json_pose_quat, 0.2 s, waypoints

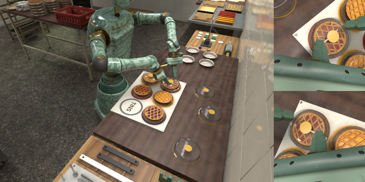R 600 -211 75, 49 33 -80, 56 -83 0, 0. L 617 -110 76, 34 -46 -82, -80 -60 0, 0. Base. Camera 818 -1106 790, -33 67 -66, 89 45 0
{"right": {"position": [0.600, -0.211, 0.075], "rotation": [0.090, -0.908, -0.278, -0.300], "gripper": 0.000}, "left": {"position": [0.617, -0.110, 0.076], "rotation": [0.137, 0.851, -0.428, 0.271], "gripper": 0.000}, "base": [0.000, 0.000, 0.000]}

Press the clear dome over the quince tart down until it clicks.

{"right": {"position": [0.602, -0.203, 0.067], "rotation": [0.090, -0.906, -0.287, -0.297]}, "left": {"position": [0.616, -0.118, 0.067], "rotation": [0.134, 0.849, -0.437, 0.267]}}
